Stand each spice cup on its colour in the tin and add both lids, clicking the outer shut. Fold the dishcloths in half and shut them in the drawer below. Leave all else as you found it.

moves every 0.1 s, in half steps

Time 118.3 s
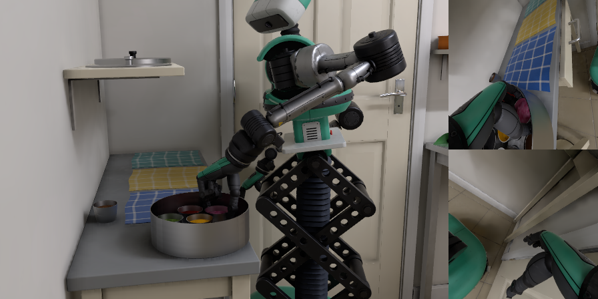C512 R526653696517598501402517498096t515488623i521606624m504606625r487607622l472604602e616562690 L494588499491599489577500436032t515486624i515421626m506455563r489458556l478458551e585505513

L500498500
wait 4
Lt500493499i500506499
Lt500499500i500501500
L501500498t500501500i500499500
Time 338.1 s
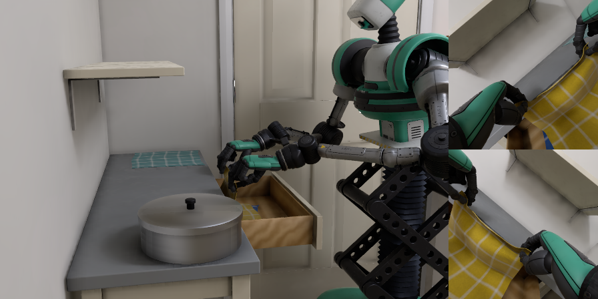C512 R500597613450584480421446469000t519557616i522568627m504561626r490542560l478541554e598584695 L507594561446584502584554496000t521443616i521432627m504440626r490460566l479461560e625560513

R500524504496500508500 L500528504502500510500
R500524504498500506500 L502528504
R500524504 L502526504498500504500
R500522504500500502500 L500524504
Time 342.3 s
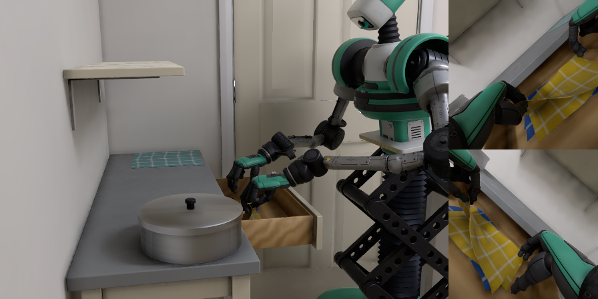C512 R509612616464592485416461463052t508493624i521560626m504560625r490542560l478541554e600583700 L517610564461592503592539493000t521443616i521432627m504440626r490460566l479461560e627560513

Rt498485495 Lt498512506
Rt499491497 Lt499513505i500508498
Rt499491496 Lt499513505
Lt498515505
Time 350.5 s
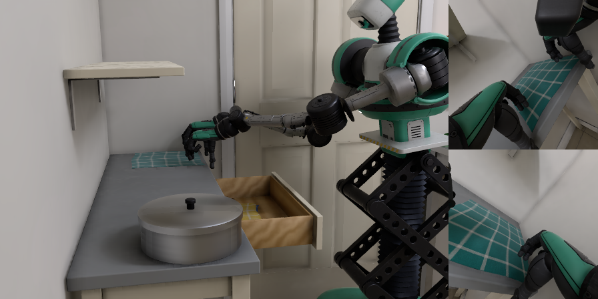C512 R464592695456590504411456508067t506477618i521560626m504560625r490542560l478541554e589579698 L472591651463592513587539469067t510522618i521440625m504440626r490460566l479461560e571545578

R498512500 L498510500500502500500e498496502
R498512498 L500510500e498498502
R498510498 L500508500e498496500
R500506500 L500506500e498494500
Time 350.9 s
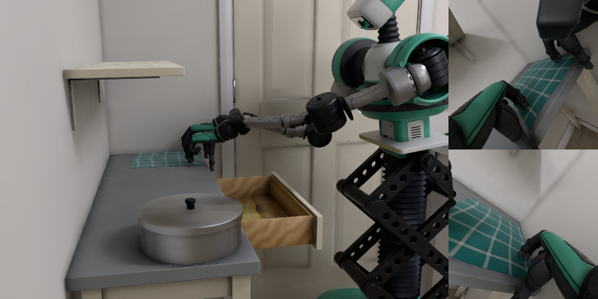C512 R463595695456590504411456508067t506477618i521560626m504560625r490542560l478541554e589580697 L471594651463592514586539469067t510522618i521440625m504440626r490460566l479461560e570545578

R500504500 L500506500
hold
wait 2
R502500500
R502502500 L500502500
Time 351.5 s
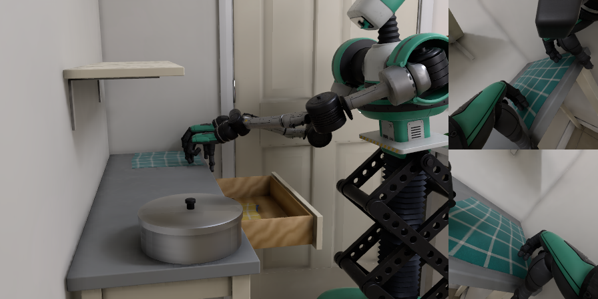C512 R463596695456590504411456508067t506477618i521560626m504560625r490542560l478541554e589580697 L471594651463592514586539469067t510522618i521440625m504440626r490460566l479461560e570544578

R500504500 L500504500
R500506500 L502506500
R500506500 L502506500500502500500
R500506500 L502506500
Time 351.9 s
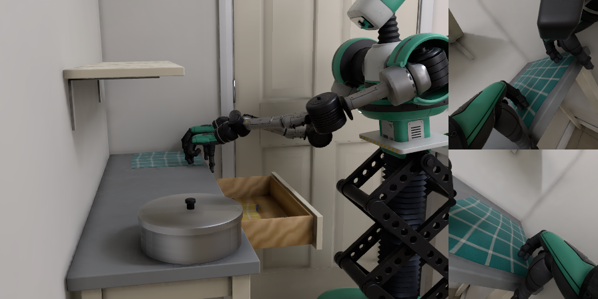C512 R463597695456590504411456508068t506477618i521560626m504560625r490542560l478541554e589580697 L471595651463592514586539468067t510522618i521440625m504440625r490460566l479461560e570545579

R500506500 L500506500
R500508500500502498500
R502508500 L502506500
R504508500500500500500 L504508500500500502500
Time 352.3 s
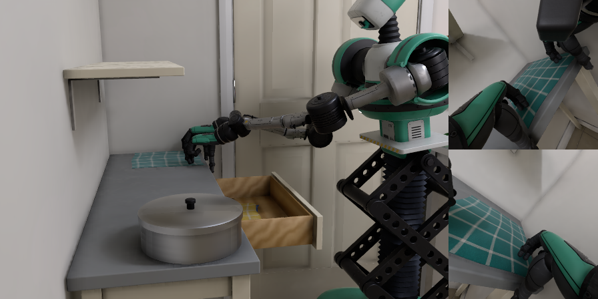C512 R464597695456590504411456509068t506477618i521560626m504561625r490542560l478541554e589580696 L472595651463592514586540468067t510522618i521440625m504439625r490460566l479461560e571545578

R508508502500500502500 L508508502
R512508502500500502500 L510508502502500504500
R514508501500500504500 L514508503502500506500
R516508503500500504500 L516506503502500506500
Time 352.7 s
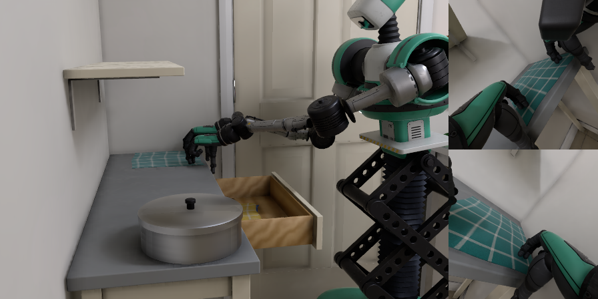C512 R465597695453588504412453508071t506477618i521561626m504564627r490542560l478541554e592581697 L473595651459590514584543469069t510522618i521440626m504436627r490460566l479461560e571547576

R518506503500500504500 L516506503502500506500
R518506503500500504500 L516506503504500506500
R518506503500500504500 L516506503504500506500
R518508503500500504500 L516506503502500506500
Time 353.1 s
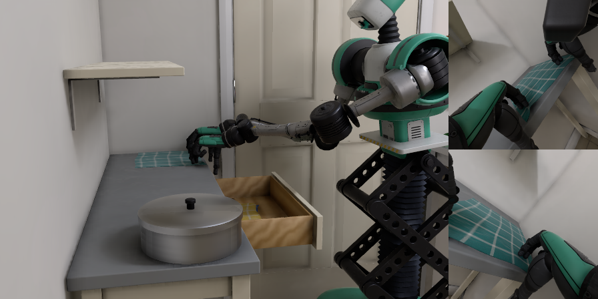C512 R468597695450586505414449508071t506477618i521561626m504565627r490542560l478541554e597583697 L476595651454587516582548470070t510522618i521439626m504436627r490460566l479461560e573551573

R518506503500500504500 L516506503502500506500
R518506503500500504500 L516506503502498506500
R516506503500502504500 L516506501502498506500
R516508501500502504500 L516506501502500506500
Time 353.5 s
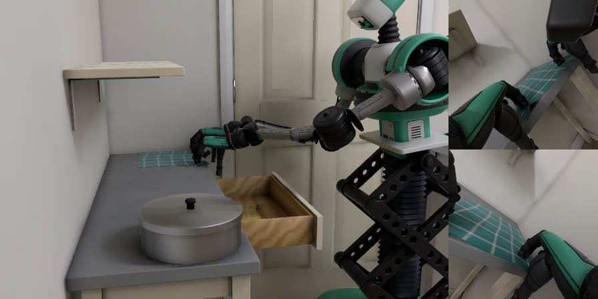C512 R471597696446584505416446507071t506477618i521561626m504565627r490542560l478541554e601584697 L478596652450585517580552471070t510522618i521439626m504436627r490460566l479461560e575554571

R518506501500500504500 L516506501502500506500
R518506503500500504500 L516506501504500506500
R518506503500500504500 L514506501504500506500
R516508503500500504500 L514506503502500506500
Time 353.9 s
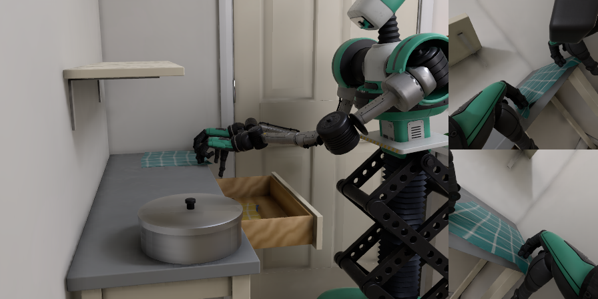C512 R475598696443582505419442507071t506477618i521562626m504565627r490542560l478541554e605585696 L481596652446582519577558473070t510522618i521438626m504436627r490460566l479461560e577558569

R516508503500500506500 L516506503502500508500
R518506503 L516506503502500508500
R518506503500500504500 L514506501502500506500
R514506501 L512506502502500504500
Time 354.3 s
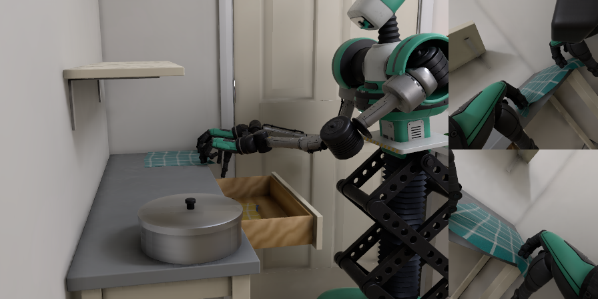C512 R478598696439579505421439507071t506477618i521562626m504565627r490542560l478541554e610586696 L483596652441578520574562474070t510522618i521438626m504436627r490460566l479461560e580561568

R508506502
R504506502500502500500
hold
hold
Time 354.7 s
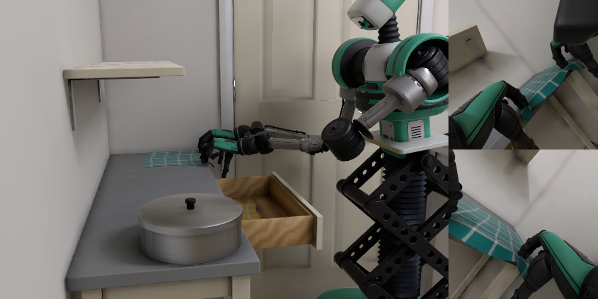C512 R478598696438578506422438507071t506477618i521562626m504565627r490542560l478541554e611586695 L484596652440577521573563474070t510522618i521438626m504436627r490460566l479461560e580562568

R502506502500500498500
hold
hold
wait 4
R502506502500500502500
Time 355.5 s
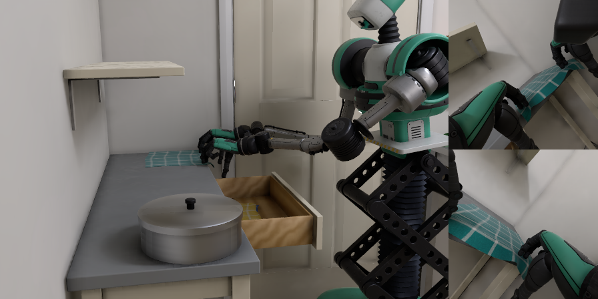C512 R478598696438578505422438507071t506477618i521562626m504565627r490542560l478541554e611586695 L484596652440577521573563474070t510522618i521438626m504436627r490460566l479461560e580562568

R502506502500500506500
R504508502500500510500
R504508502502500512500
R502508502502500512500
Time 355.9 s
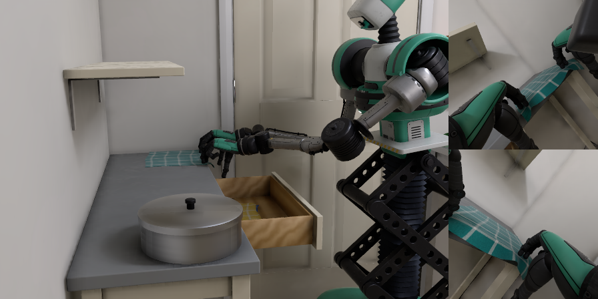C512 R479598696433574506427432506071t506477618i521562626m504564627r490542560l478541554e613587694 L484596652440577521573563474070t510522618i521438626m504436627r490460566l479461560e580562568

R502508502500500508500
R502506502500502504500
hold
hold
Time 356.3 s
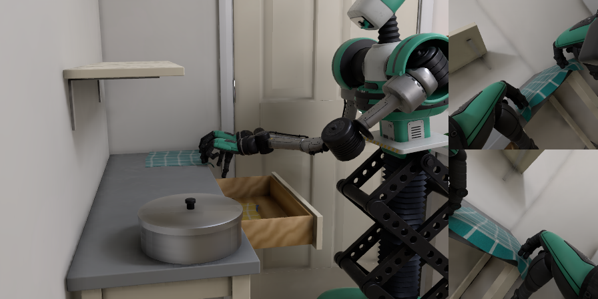C512 R479598696429570507430429507071t506477618i521562626m504563627r490542560l478541554e614587692 L484596652440577521573563474070t510522618i521438626m504436627r490460566l479461560e580562568

Rt500503502
Rt502513505
Rt502510504
Rt502514505
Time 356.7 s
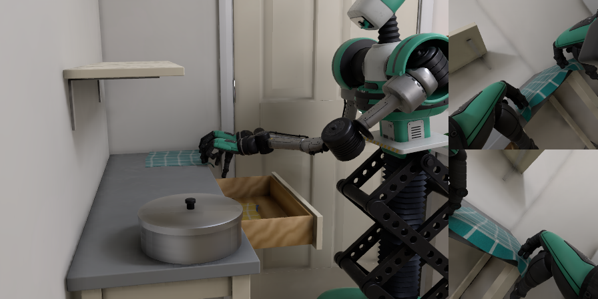C512 R479598696429570507430429507064t507484620i521562626m504563627r490542560l478541554e614587692 L484596652440577521573563474070t510522618i521438626m504436627r490460566l479461560e580562568

Rt502518505
Rt502519504
Rt502519503
Rt502519501
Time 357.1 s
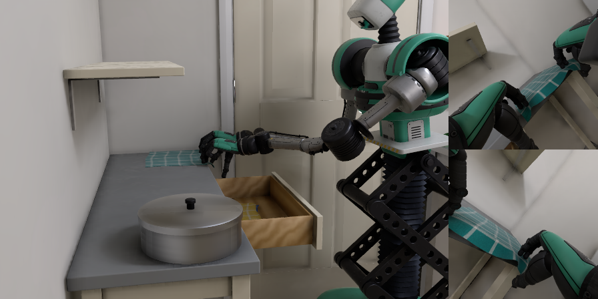C512 R479598696429570507430429507041t510507626i521562626m504563627r490542560l478541554e614587692 L484596652440577521573563474070t510522618i521438626m504436627r490460566l479461560e580562568

Rt503519500
Rt503519499
Rt503519497
Rt503518496
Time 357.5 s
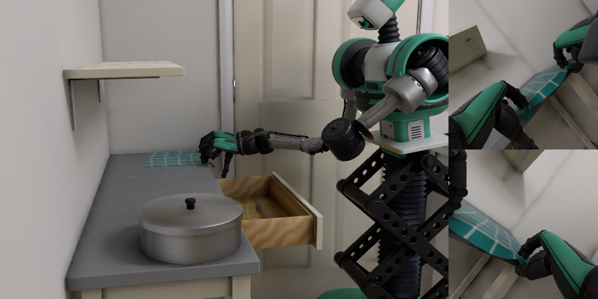C512 R479598696429570507430429507017t513531626i521562626m504563627r490542560l478541554e614587692 L484596652440577521573563474070t510522618i521438626m504436627r490460566l479461560e580562568

Rt504518495
Rt504517494 Lt500496502
Rt504517492 Lt501486505
Rt504516491 Lt502490504
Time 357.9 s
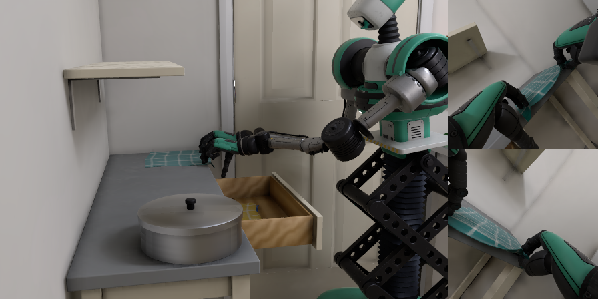C512 R479598696429570507430429507000t517550620i521563626m504564627r490542560l478541554e614587692 L484596652440577521573563474065t510518620i521438626m504436627r490460566l479461560e580562568

Rt504516491 Lt503482505
Lt502485504
Lt502482503
Rt502509494 Lt502481501
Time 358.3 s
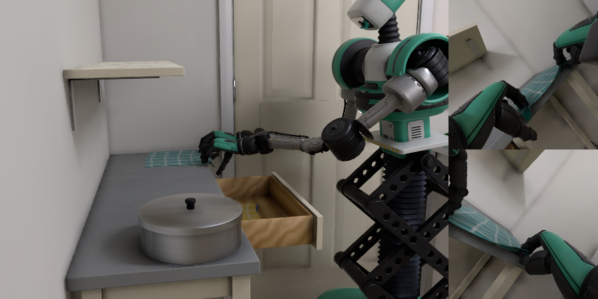C512 R479599696429571507430429506000t519556617i522566627m504564627r490542560l478541554e614587692 L484596652440577521573563474046t513498626i521438626m504436627r490460566l479461560e580562568

Lt502481500
Rt502509495 Lt502481499
Lt503482498
Lt503482496
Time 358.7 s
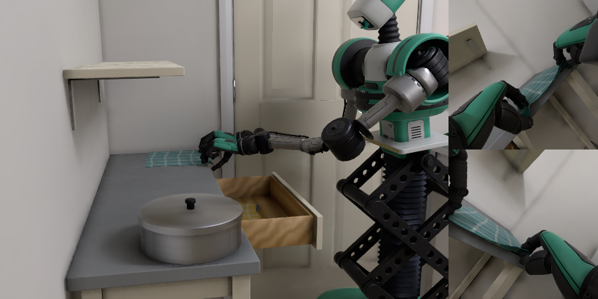C512 R479599696429571507430429506000t519557617i522566627m504564627r490542560l478541554e614587692 L484596652440577521573563474022t516474625i521438626m504436627r490460566l479461560e580562568

Lt503482495
Lt503483494
Lt503484493
L504506500t502486494
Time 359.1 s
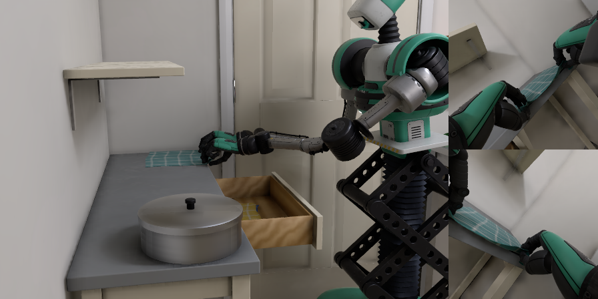C512 R479599696429571507430429506000t519557617i522567627m504565627r490542560l478541554e614587692 L484596653440577521573563474005t519456620i522436626m504437626r490460566l479461560e580562568

R502504502 L504506500t502488495
R504504504 L504506500t502489495
R506504504 L506506500t502489495
Lt502489495i499506499
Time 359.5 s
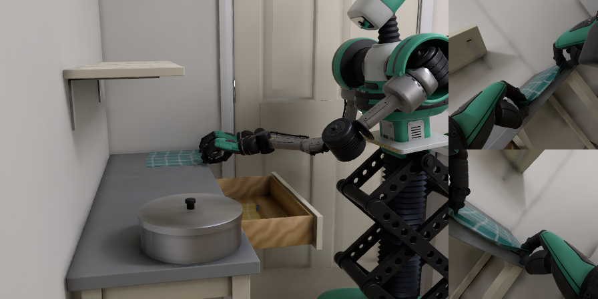C512 R479599696429571507430429506000t519557617i522567627m504565627r490542560l478541554e614587692 L485596653440577521573563474001t521451618i522432627m504437627r490460566l479461560e581562567

hold
Lt501489495
Lt501489495
Li500508499
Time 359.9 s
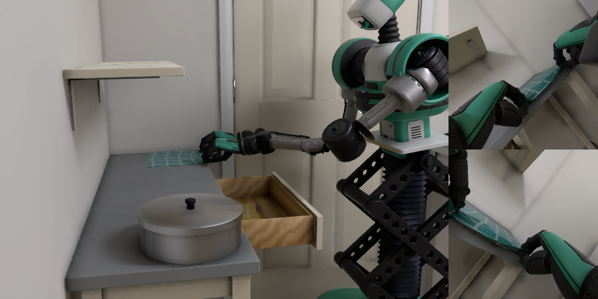C512 R480599697429571507430429506000t519557617i522567627m504565627r490542560l478541554e615587692 L485596653440577521573563474000t521446618i521430628m504436627r490460566l479461560e581562567

Lt502489494i500508499
hold
Li500508499
Lt501492495
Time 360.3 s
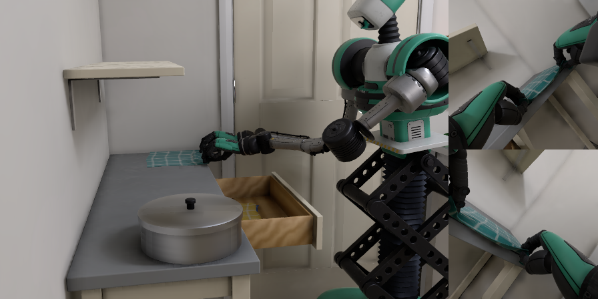C512 R480599697429571507430429506000t519557617i522567627m504566627r490542560l478541554e615587692 L485596652440577521573563474000t522442616i522429628m504436627r490460566l479461560e581562567

hold
hold
R502498502500500498500 L502500500
R502494500500498496500 L502496498498498496500
R504484498498498494500 L502488496498496494500
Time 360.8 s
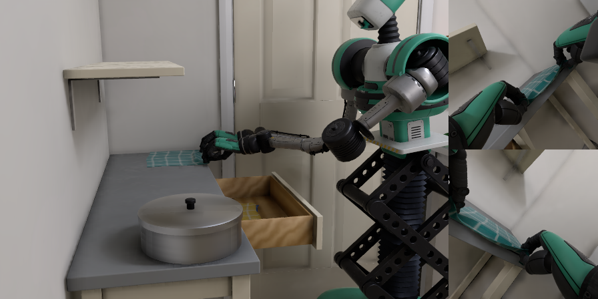C512 R480598697431572506428430506000t519557617i522567627m504563626r490542560l478541554e615587693 L485596652441578520574562475000t522441615i522429628m504437627r490460566l479461560e581562567

R506478494498498492500 L504480492498496494500
R505472488500496490500 L505474486498498492500
R505468484500494488500 L505472482498498492500
R507466480499492486500 L505470478498496490500
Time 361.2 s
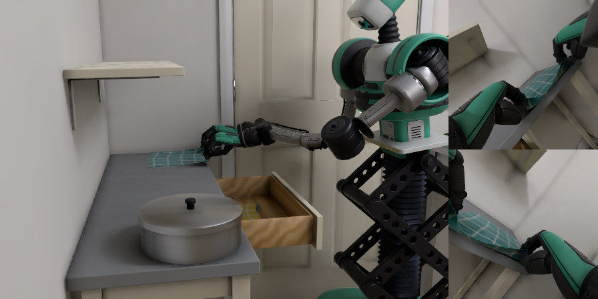C512 R481593694435576504424435505000t519557617i522567627m504562626r490542560l478541554e614586697 L486591650445581518577558475000t522441615i522430628m504440626r490460566l479461560e579560564

R507466478499492484500 L507468474498496490500
R509464470499490484500 L509466468496496490500e489476466
R509462464499490484500 L509464464496496490500t501494497
R510460458501490484500 L510462458498496490500
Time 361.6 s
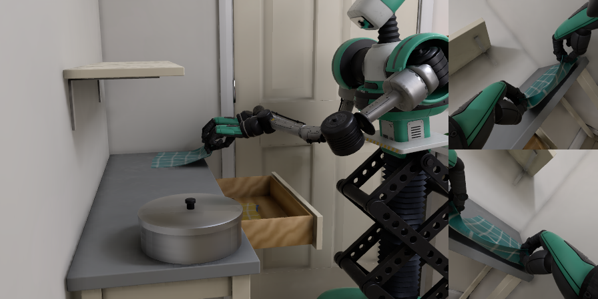C512 R483585687445584499416445499000t519557617i522567627m504562626r490542560l478541554e610584703 L488584642451586514582551476000t522441615i522430628m504440626r490460566l479461560e577556557

R510460456501490484500 L510462456498498490500
R508466460499492486500 L508468462498498492500
R507474470500494490500 L507476472498498494500
R503486484 L505488484
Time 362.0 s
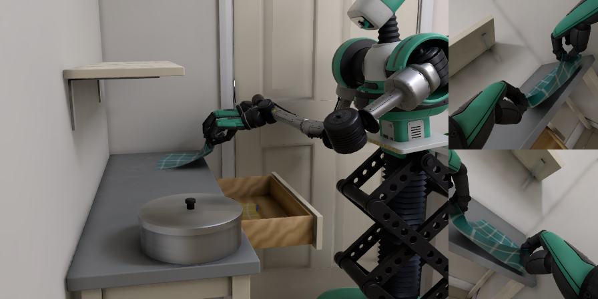C512 R485579679453588497412453494000t519557617i522567627m504562626r490542560l478541554e604583704 L491578635455588512585547477000t522440615i522429628m504440626r490460566l479461560e577553550

R502494494
hold
hold
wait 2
R502488490500498498500 L502488490500498498500
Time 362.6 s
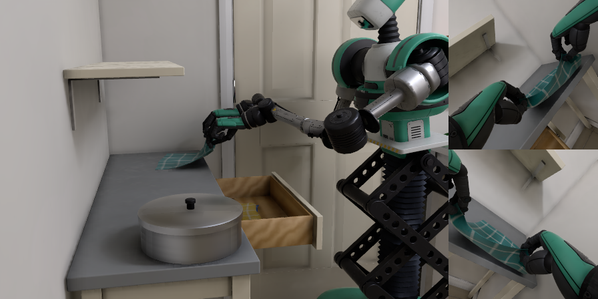C512 R486579679453588497412453494000t519557617i522567627m504562626r490542560l478541554e604582704 L491577634455589512585546476000t522440615i522429628m504440626r490460566l479461560e577552549

R505476480500496496500 L503476478500498496500
R509462466500492492500 L507462464500496494500e497476470
R510454456502490490500 L510452456498496492500
R512450451502488490500 L514450451498494490500
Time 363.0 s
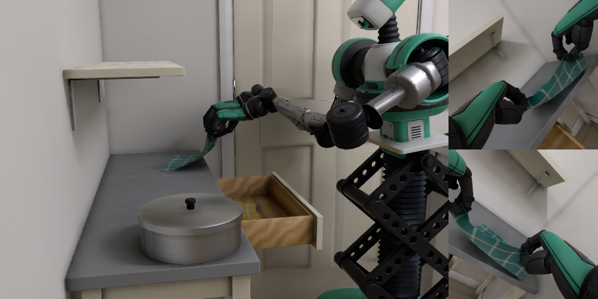C512 R488571671459591495410458488000t519557617i522567627m504562626r490542560l478541554e598581703 L492569626459591510588542478000t522440615i522429628m504440626r490460566l479461560e577548544

R514452451502488492500 L516452449498494490500
R516454449502488490500 L516452449498496490500
R516454449502488490500 L516454447498496490500
R516456447502488490500 L516456447498494490500
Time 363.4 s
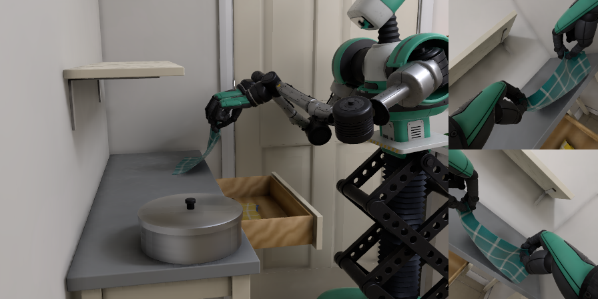C512 R491561661465594493409465480000t519557617i522567627m504562626r490542560l478541554e589578701 L496560615465593507591536481000t522440615i522429628m504440626r490460566l479461560e578544536

R518458445502488492500 L518458445498494490500e511472464
R520456443502490492500 L522456445500496492500e512470459
R524456443502490492500 L522454441500496492500
R526456441502490492500 L524458441498496492500
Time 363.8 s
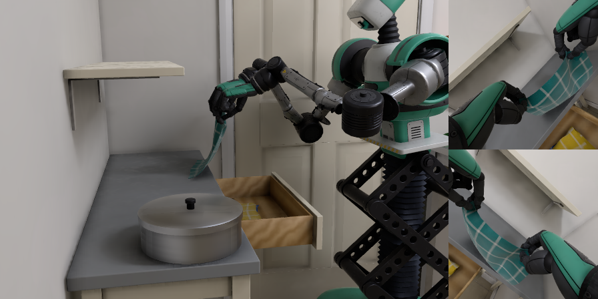C512 R496552649471595492409470472000t519557617i522567627m504562626r490542560l478541554e579575696 L501551603470595505594530484000t522440615i522429628m504440626r490460566l479461560e581538528

R524456441502490492500 L525458439498494492500
R526462441502490492500 L528462441498494492500
R528470443502490492500 L528468443500496490500
R528480447502490492500 L530478449500496490500
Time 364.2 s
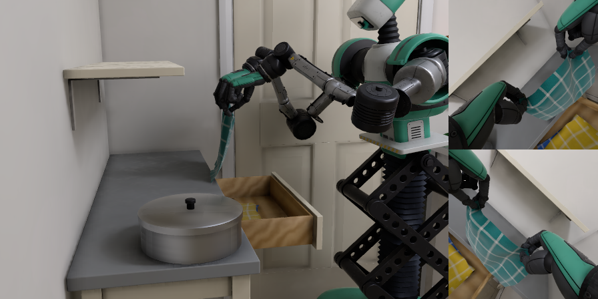C512 R501545636477597491409476466000t519557617i522567627m504562626r490542560l478541554e571570689 L507544591476597504596525487000t522440615i522429628m504440626r490460566l479461560e586534520

R528488451502490492500 L530488451498496492500
R530496453502492492500 L532496453498498492500
R534500453502496492500e488488489 L534500453500498490500e537488466
R536504454504498492500e486484499 L536504454500498490500e539486466
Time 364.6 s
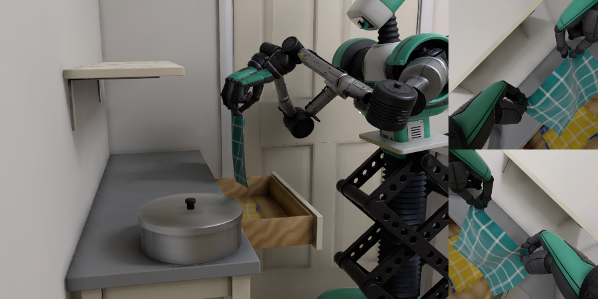C512 R508544626483598492410482461000t519557617i522567627m504562626r490542560l478541554e567568684 L514543581481598502598519489000t522440615i522429628m504440626r490460566l479461560e593532513

R538506456504496492500e488488495 L536506456498500490500
R538508460504496492500e490490494 L538508460498500490500
R536510462504496492500e488488498 L537508464500498492500
R535510471504496492500e492492496 L535510471500498492500
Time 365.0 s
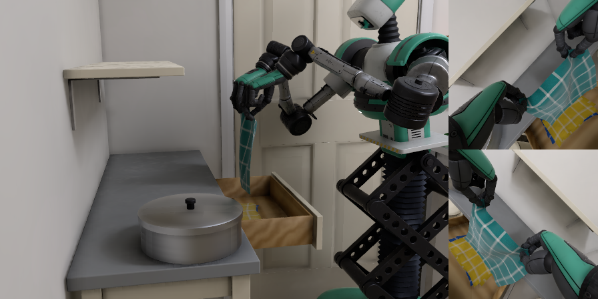C512 R516547618489599495410488458000t519557617i522567627m504562626r490542560l478541554e565565684 L522545573487599501599513489000t522440615i522429628m504440626r490460566l479461560e601530507

R533512477502496492500 L533514477500498490500
R529512483502498492500 L529512483498500490500
R526516489504498492500e498498502 L528514489498500492500
R524518493504498494500e495494516 L526518491500502492500
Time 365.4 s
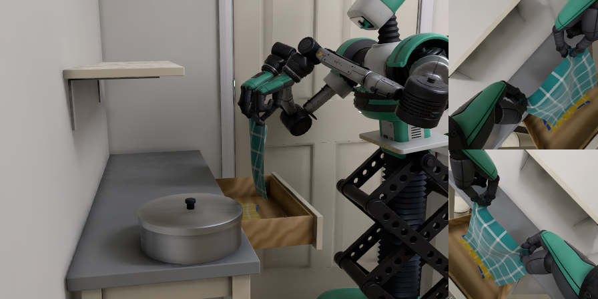C512 R523550615495600497410494456000t519558617i522567627m504562626r490542560l478541554e565565682 L529548570493600500599507489000t522440615i522429628m504440626r490460566l479461560e607529504

R524520493502500494500e499498516 L524522493500502492500
R522524493502500494500e508506506 L522524495500502492500
R522528495504498494500e512512502 L520528495500500494500
R520530497504498494500 L520532495500500494500
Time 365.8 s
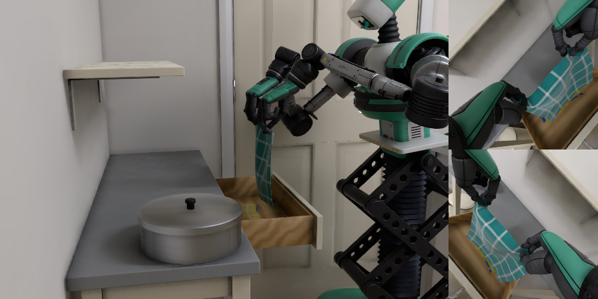C512 R527555614499600499410498456000t519558617i522567627m504562626r490542560l478541554e566565684 L533554569498600500599502488000t522440615i522429628m504440626r490460566l479461560e611530502

R518534497502498494500 L518532497498502494500
R512528498502500494500 L514526499498502494500
R508520500502500496500 L510520502500500496500
R504510500 L504510500
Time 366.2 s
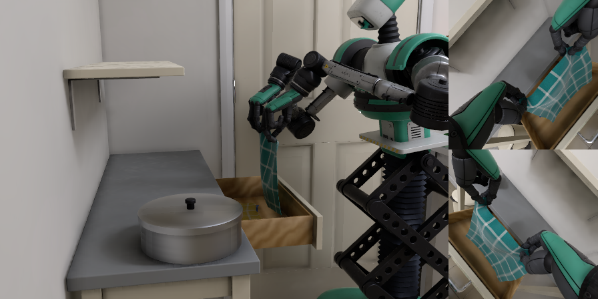C512 R530560614502600501411502455000t519558617i522567627m504562626r490542560l478541554e568568685 L536559568502600500599498488000t522440615i522429628m504440626r490460566l479461560e613531502

hold
hold
hold
hold
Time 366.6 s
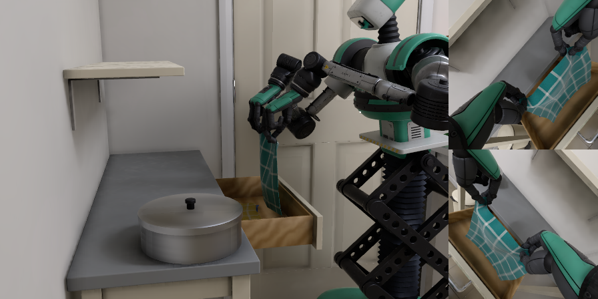C512 R530561614502600501411502455000t519558617i522567627m504562626r490542560l478541554e568568685 L536559568502600500599498488000t522440615i522429628m504440626r490460566l479461560e613531502

hold
hold
hold
hold
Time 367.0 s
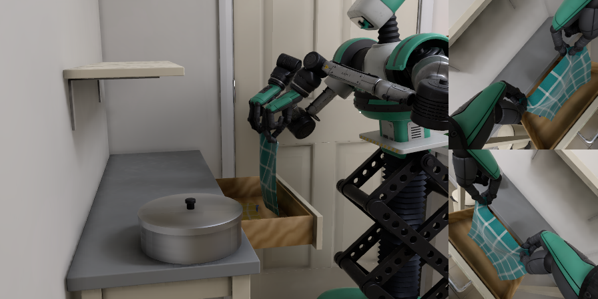C512 R530561614502600501411502455000t519558617i522567627m504562626r490542560l478541554e568568685 L536559568502600500599498488000t522440615i522429628m504440626r490460566l479461560e613531502

hold
hold
hold
hold
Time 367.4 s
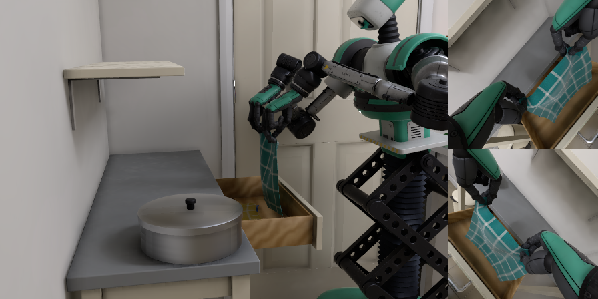C512 R530561614502600501411502455000t519558617i522567627m504562626r490542560l478541554e568568685 L536559568502600500599498488000t522440615i522429628m504440626r490460566l479461560e613531502

hold
hold
hold
hold
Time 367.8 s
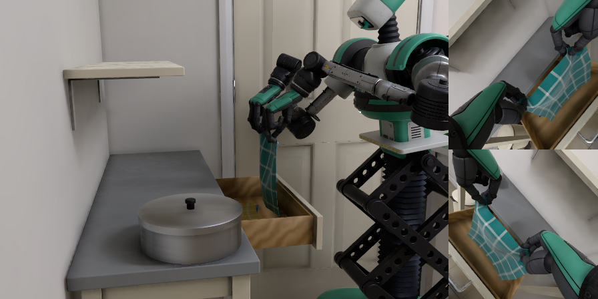C512 R530561614502600501411502455000t519558617i522567627m504562626r490542560l478541554e568568685 L536559568502600500599498488000t522440615i522429628m504440626r490460566l479461560e613531502

hold
R498506500 L500506500
R496514500 L498516500
R494524500 L494524500
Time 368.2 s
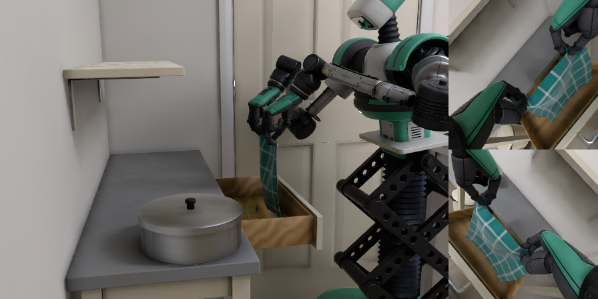C512 R529563614502600501411502455000t519558617i522567627m504562626r490542560l478541554e569569686 L536561568502600500599498488000t522440615i522429628m504440626r490460566l479461560e614531502

R492528500500498502500 L492528498500502500500
R490528500500498504500 L492526498500502502500
R490526500498500506500 L490524498500500506500
R490524498496500506500 L490524498500500508500
